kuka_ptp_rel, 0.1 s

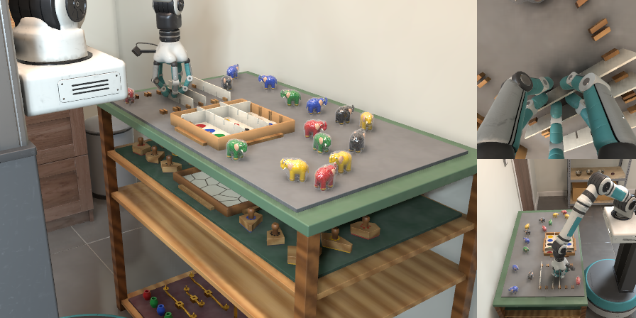R joints -38 45 97 0 38 37, 503 341 40, 0 0 -100, 100 0 0, 27, tips 0 -21 147, 21 -6 147, 13 17 146, -13 17 146, -21 -6 147. Torso joints 679. Base. Camera -309 -1164 522, 53 76 -38, 82 -57 0

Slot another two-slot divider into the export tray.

GRIP(17.7)
SET_thumb({thumb_x 0.0, thumb_y 1.7, thumb_z 0.0})
SET_index({index_x -1.5, index_y 0.5, index_z 0.0})
SET_middle({middle_x -1.0, middle_y -1.5, middle_z 0.0})
SET_ring({ring_x 1.0, ring_y -1.5, ring_z 0.0})
SET_little({little_x 1.5, little_y 0.5, little_z 0.0})
